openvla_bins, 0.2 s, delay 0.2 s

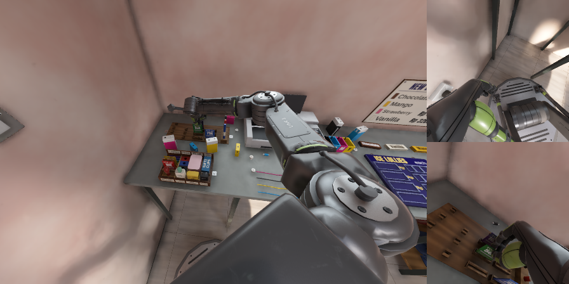R -89 -99 799, 0 64 77, 13 -76 64, 0, tips 15 40 124, 24 53 125, 6 52 125, -9 40 58, -21 40 53. L -205 605 510, 67 53 52, 53 15 -84, 96, tips 15 12 123, 21 -106 124, 4 -106 125, -13 -107 122, -28 -104 102. Base. Head -33 48. Camera 1416, 0 -67 -74

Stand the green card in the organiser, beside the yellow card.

124 120 107 128 127 129 0 128 128 128 128 128 128 128 128 128 127 129 127 128 128 128 128 128 128 128 128 128 255 128 128 128 128 128 128 128 128 128 128 128 128 128 128 128 128 128 128 128 128
